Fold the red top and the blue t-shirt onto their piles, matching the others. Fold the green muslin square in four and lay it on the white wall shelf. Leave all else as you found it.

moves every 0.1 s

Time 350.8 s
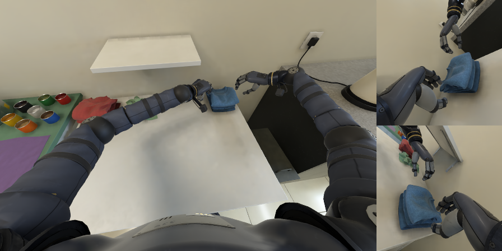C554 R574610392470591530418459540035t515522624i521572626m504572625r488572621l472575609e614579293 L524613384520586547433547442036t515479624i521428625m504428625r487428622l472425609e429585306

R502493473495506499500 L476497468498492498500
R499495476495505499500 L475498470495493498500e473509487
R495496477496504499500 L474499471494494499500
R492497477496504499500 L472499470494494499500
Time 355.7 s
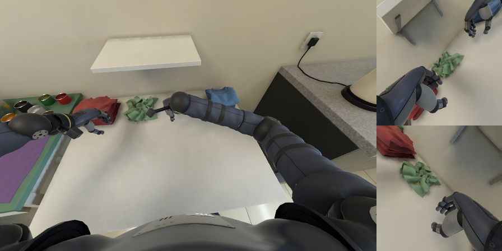C554 R477620353497600508459491591032t515524624i521570625m504570625r488570621l472573609e569591312 L410612331505598517473518405036t515479624i521428625m504428625r487428622l472425609e362553231

R469510508498503500500e467498505
R470510508498503500500
R472510508498503499500
R473510508498503499500
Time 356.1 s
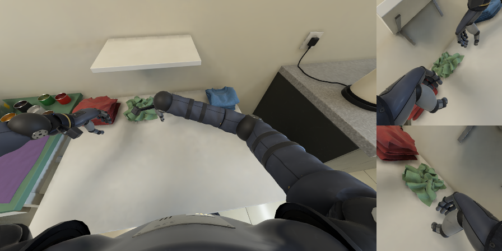C554 R464624357499600504463496593032t515524624i521570625m504570625r488570621l472573609e554590313 L410612331505598517473518405036t515479624i521428625m504428625r487428622l472425609e362553231

R476510508498502499500
R480510507498502499500e477492501
R486510506498503499500e483490502
R491509505498503500500e489492501
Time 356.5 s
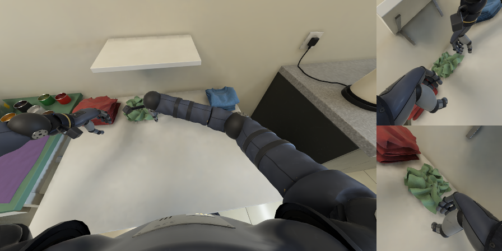C554 R457629360500600501466500594032t515524624i521570625m504570625r488570621l472573609e543587313 L410612331505598517473518405036t515479624i521428625m504428625r487428622l472425609e362553231

R495509504e493494501
R497509504e497495501
R498509503e499497501
R498509503e498497501
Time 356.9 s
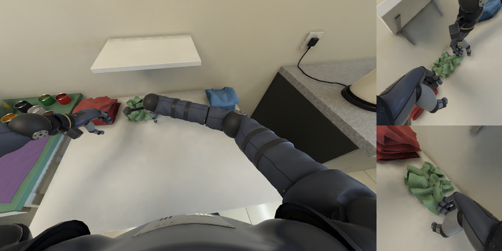C554 R455633361500600500467500594032t515524624i521570625m504570625r488570621l472573609e541585314 L410612331505598517473518405036t515479624i521428625m504428625r487428622l472425609e362553231

R499507502e498496502
R500506502e499495502
R500505501e500496502
R500504500e500496502
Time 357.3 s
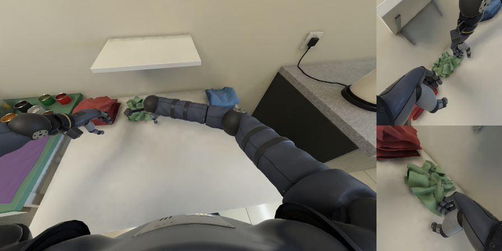C554 R455635362500600500467500594032t515524624i521570625m504570625r488570621l472573609e541583314 L410612331505598517473518405036t515479624i521428625m504428625r487428622l472425609e362553231

hold
hold
hold
R500502501t500505500i500495500m500495500r500496500l500495500
R500502502
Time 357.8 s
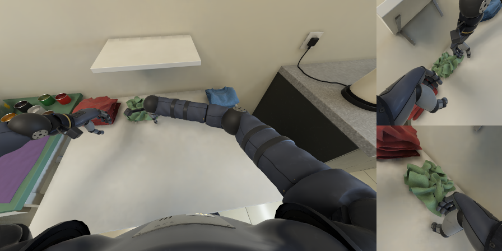C554 R455635362500600500467500594028t515525624i521568625m504568625r488568621l472570609e541582315 L410612331505598517473518405036t515479624i521428625m504428625r487428622l472425609e362553231

R500502503t500506500m500495500r500495500l500495500
R500502503t500505500i500495500m500495500r500495500l500495500
R500502503t500505500i500495500m500495500l500495500
R500502503t500506500m500495500r500495500l500495500
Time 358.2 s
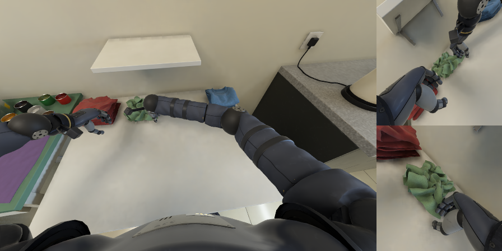C554 R454635363500600500467500594018t515529625i521562625m504562625r488563621l472564609e540582315 L410612331505598517473518405036t515479624i521428625m504428625r487428622l472425609e362553231

R499502503t500506500i500495500m500495500r500495500l500495500
R499502504t500507499i500495500m500495500l500495500
Rt500508499i500495500m500495500r500495500l500495500
R500502503t500508499i500495500m500495500r500495500l500495500
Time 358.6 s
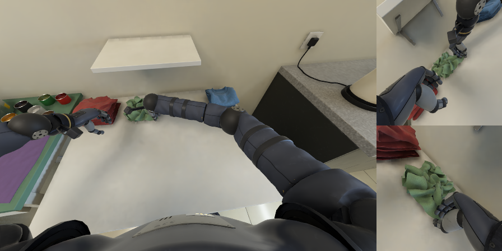C554 R454635364500600500467500594006t515536624i521556625m504556625r488557622l472558609e539582315 L410612331505598517473518405036t515479624i521428625m504428625r487428622l472425609e362553231

R500502503i500495500m500495500r500495500l501495500
Rt500504500i500495500m500495500r500495500l501495500
Rt500504500i500495500m500495500r500495500l500495500
R500502500t500504500i500495499m500495500r500495500l500495500
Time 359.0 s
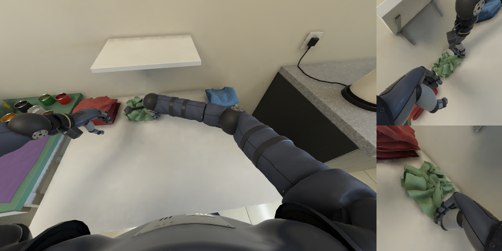C554 R454635365500600500467500594000t515540625i521551626m504550625r488551622l472552609e539582315 L410612331505598517473518405036t515479624i521428625m504428625r487428622l472425609e362553231

Rt500505500i500495499m500496500r500495500
Rt500506500
Rt501507500
Rt501510496i499494498m500497498
